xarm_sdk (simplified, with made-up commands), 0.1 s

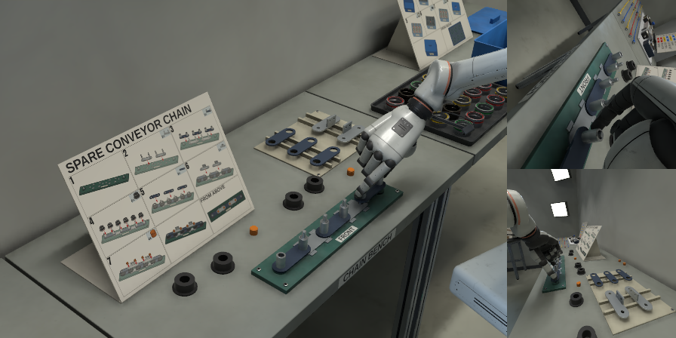R 429 224 61, 35 13 -93, -32 95 1, 63, tips 20 8 177, 21 122 178, 9 64 89, -14 61 79, -31 60 72. Base. Camera -556 1233 968, 70 -47 -54, -54 -84 3
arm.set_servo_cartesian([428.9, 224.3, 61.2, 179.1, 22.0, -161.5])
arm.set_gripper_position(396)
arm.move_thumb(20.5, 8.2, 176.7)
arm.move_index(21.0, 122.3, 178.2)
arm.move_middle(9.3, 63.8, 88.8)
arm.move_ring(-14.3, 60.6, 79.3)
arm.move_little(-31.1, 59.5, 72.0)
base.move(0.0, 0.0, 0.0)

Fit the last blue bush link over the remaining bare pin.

arm.set_servo_cartesian([429.4, 224.6, 58.4, 179.0, 22.1, -161.5])
arm.set_gripper_position(302)
arm.move_thumb(20.8, 30.3, 175.8)
arm.move_index(22.5, 100.6, 177.1)
arm.move_middle(9.3, 63.8, 88.7)
arm.move_ring(-14.8, 60.4, 79.8)
arm.move_little(-30.5, 59.5, 72.0)
